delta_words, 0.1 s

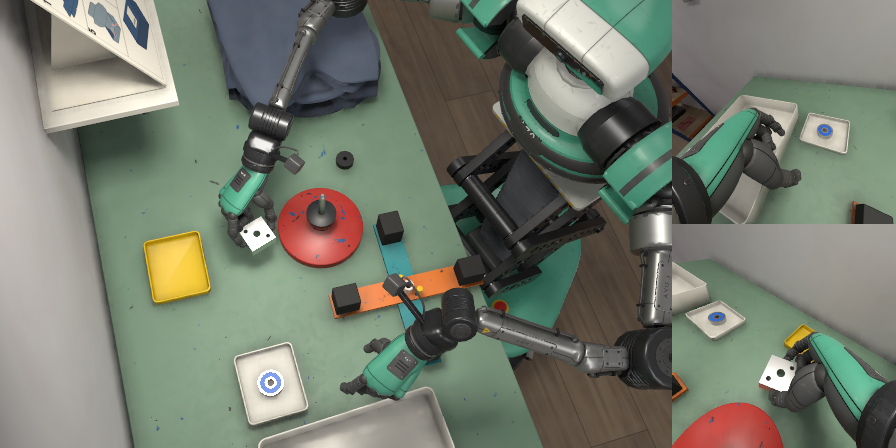R -91 1281 575, 25 91 -34, -82 1 -58, 31, tips 15 15 124, 14 76 125, 6 45 63, -10 43 56, -22 42 51. L 93 1215 307, -36 91 22, 53 0 85, 40, tips 15 -9 125, 15 -85 126, 6 -43 74, -10 -40 66, -22 -39 60. Camera 1369, 4 91 42, 100 -5 0

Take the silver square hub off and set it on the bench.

R left 16 down 34 near 7 tipaway 0 close 16t501519497i502481496m500500500r500499500l501500500 L right 0 tipaway 0 open 1t500500500m500500500r500500499l500500500
